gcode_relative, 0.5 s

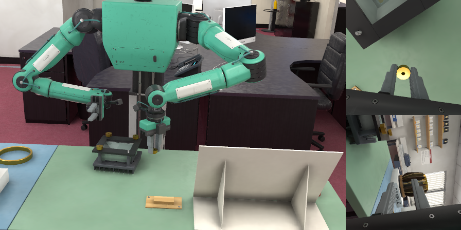R 301 -170 125, 100 0 0, 0 0 100, 30. L 522 141 97, 0 0 -100, -75 67 0, 23. Base. Camera 2004 375 805, -93 -11 -35, -13 99 4

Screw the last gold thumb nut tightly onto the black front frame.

T1 G91 G1 X0.0 Y-0.9 Z-0.1
T2 G91 G1 X21.9 Y-84.6 Z38.2 A0.3 B0.2 C34.5 S0.0
